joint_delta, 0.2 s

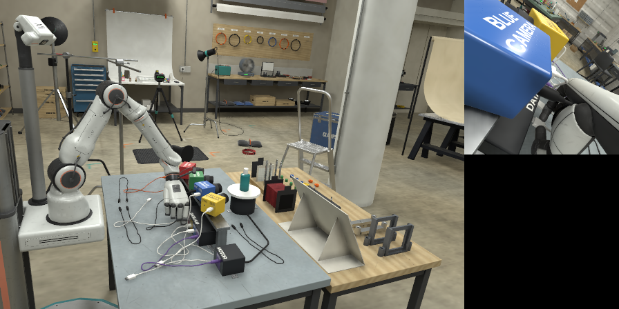R joints -15 25 120 -64 67 123, 517 -21 31, 2 -3 -100, -3 -100 3, 2, tips 23 49 155, 26 81 158, 9 64 89, -14 61 80, -31 60 73. Torso joints 509. Base. Camera 141 -1392 836, 38 87 -31, 92 -38 8

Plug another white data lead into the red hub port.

R503505489501503489498t505526486i506473483m500500500r500500500l501500500 B500500500
